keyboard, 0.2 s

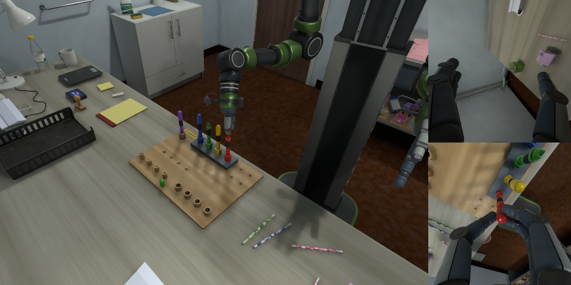R 47 590 765, 2 100 3, 12 -3 99, 8, tips 0 -12 145, 12 12 146, -12 13 146. L 366 369 352, -52 51 -69, 31 86 41, 126, tips 0 75 145, 12 -74 147, -12 -74 147. Base. Camera 775, 0 65 76, 100 1 0

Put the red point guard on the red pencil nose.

R> d1 f5 x8
